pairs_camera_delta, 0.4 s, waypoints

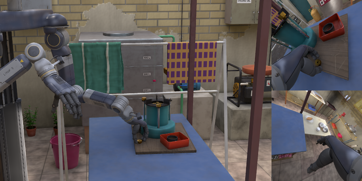R -252 78 1288, 0 97 26, 88 12 -46, 96, tips 15 -12 123, 21 106 124, 4 106 125, -13 107 122, -28 104 102. L 20 250 1796, 0 97 26, -74 18 -65, 34, tips 15 -23 124, 24 -72 125, 6 -72 125, -10 -41 66, -21 -40 59. Base. Camera 735, -1 -97 -26

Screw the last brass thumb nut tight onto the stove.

R: position x=+0 y=+0 z=+0 rotation rx=+0.0 ry=+0.0 rz=+0.0 | L: position x=+0 y=+2 z=+1 rotation rx=+0.0 ry=+0.0 rz=-0.1 grip=-10 thumb thumb_x=+0 thumb_y=-6 thumb_z=+0 index index_x=+0 index_y=+4 index_z=+0 middle middle_x=+0 middle_y=+5 middle_z=+0 ring ring_x=+0 ring_y=+0 ring_z=+0 little little_x=+0 little_y=+0 little_z=-1 | base forward=+0 left=+0 turn_left=+0.0
